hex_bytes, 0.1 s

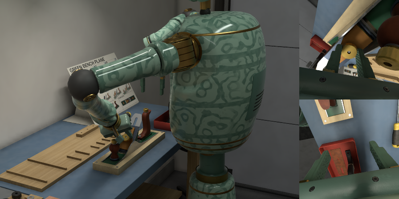R 12 543 1871, -1 100 0, -90 -1 44, 80. L -93 648 1597, 33 70 64, -93 37 8, 29. Base. Camera 1616, 0 30 95, 100 0 0

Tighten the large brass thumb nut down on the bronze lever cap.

8008008008008008004627FF7FF8007F181091FFFF800800800
